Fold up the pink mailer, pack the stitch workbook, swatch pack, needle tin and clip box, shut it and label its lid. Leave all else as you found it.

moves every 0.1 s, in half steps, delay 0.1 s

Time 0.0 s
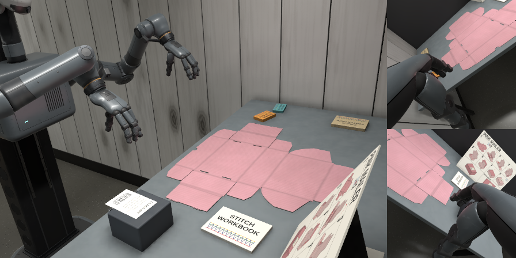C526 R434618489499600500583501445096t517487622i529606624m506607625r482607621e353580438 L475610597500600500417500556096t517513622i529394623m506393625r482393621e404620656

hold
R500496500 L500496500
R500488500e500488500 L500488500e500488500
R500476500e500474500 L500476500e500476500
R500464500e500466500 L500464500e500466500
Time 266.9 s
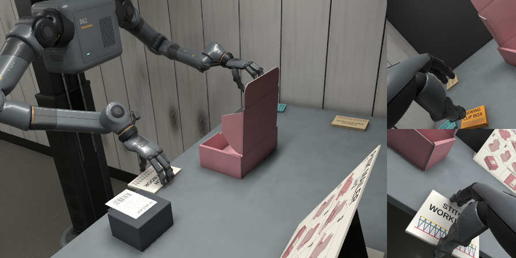C526 R453657491505600503583497445096t517492623i529603625m506606624r482604621e348583476 L545625592539587469432550554062t517492623i527414625m506414624r484414621e446595683

R496498502t500497499i500502499m500499500r500501500
R497494500496500499500t500493497i501507497m500505498r499506498
R498490499491500496500t500496498i501506497r500503499
R498488499485500490500t500492496i501513494m500508497r499507496
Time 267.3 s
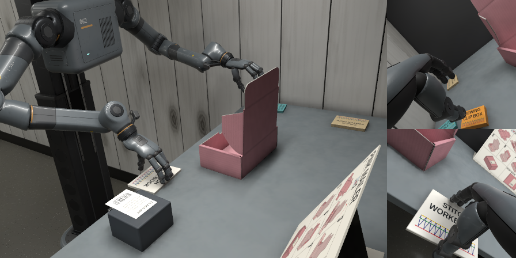C526 R452656491506600501583496445096t517486621i529603624m506608623r482608620e347583476 L545625592539587469432550554062t517492623i527414625m506414624r484414621e446595683

R496486499479502481500t500498499i501506497m500501500r500502499
R489488505478502475500t500498499i501505497m500501499r500502499
R484492508481500472500t500503502i500499501m500496502r500497502
R483496510482500473500t500503501i500498500m500498500e467512526
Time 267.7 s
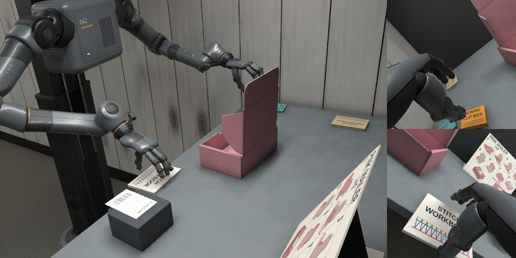C526 R452653491520597486581476446096t517482619i529607623m506612622r481612618e340587481 L545625592539587469432550554062t517492623i527414625m506414624r484414621e446595683

R483502510483500476500t500511503i499492503m500496501r501493502e474512523
R486508510486500478500t500505502i500497501m500496502r500496502e478512524
R486512510488500479500m500494502r500496501
R486514510487500481500i500498500m500497501r500495500
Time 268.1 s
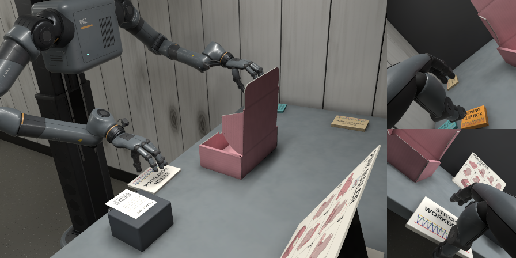C526 R449653493537589475574455450096t517489622i529602625m506608624r482606621e335589486 L545625592539587469432550554062t517492623i527414625m506414624r484414621e446595683

R487516508488500482500t500504501i500497500m500495500
R488514506488500482500t500508501i500498499m500495500r500495500
R490514508488500482500t500509501m500492500r501494500
R491510506488500482500r501494500
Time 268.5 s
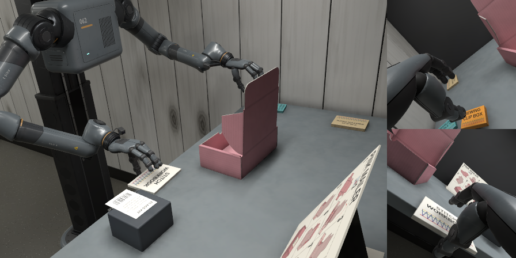C526 R446656495549580467567441455088t517494624i528597626m506601624r483600621e334592490 L545625592539587469432550554062t517492623i527414625m506414624r484414621e446595683

R495506504490500483500t500505500i500497499m500493500r500495500
R496506502490500483500t500505500i500495500m500494500r501494500
R496506502490500483500t500505500i499492500m500493500r501494500
R501506498490500486500t500505500m500495500r501494500
